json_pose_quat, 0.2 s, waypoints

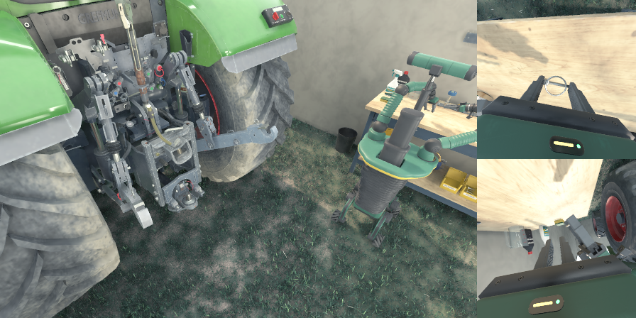R 613 -134 160, 22 91 -35, -97 23 -1, 17. L 587 -33 101, 39 -22 -89, 28 95 -11, 56. Base. Camera -2114 -213 1249, 57 53 -63, 68 -73 0
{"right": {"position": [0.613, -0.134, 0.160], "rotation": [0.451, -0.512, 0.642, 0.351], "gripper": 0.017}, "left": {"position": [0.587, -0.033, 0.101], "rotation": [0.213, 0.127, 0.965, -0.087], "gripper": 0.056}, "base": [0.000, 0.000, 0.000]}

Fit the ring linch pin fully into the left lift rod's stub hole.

{"right": {"position": [0.617, -0.121, 0.160], "rotation": [0.420, -0.457, 0.679, 0.392]}, "left": {"position": [0.598, -0.027, 0.109], "rotation": [0.247, 0.187, 0.947, -0.083], "gripper": 0.046}}
